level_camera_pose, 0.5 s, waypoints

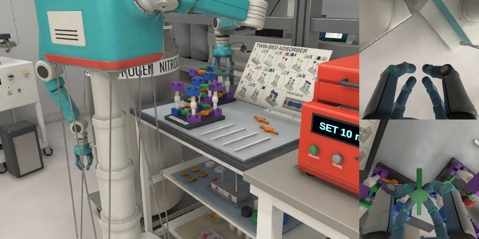R 175 323 1475, 1 100 0, -92 1 -39, 24, tips 0 -19 121, 19 0 122, 0 19 121, -19 0 122. L -489 769 1508, 0 100 0, 76 0 -64, 20, tips 0 17 123, 17 0 123, 0 -17 123, -17 0 123. Base. Camera 1361, -1 34 94, 100 4 0
R544581619501600500408501461024t500500500i500500500m500500500r500500500 L378692627500600500576500436020t500500500i500500500m500500500r500500500 B500500500

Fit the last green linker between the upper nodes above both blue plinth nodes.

R522574611501600500447500415009t500520488i470500480m500470480r530500480
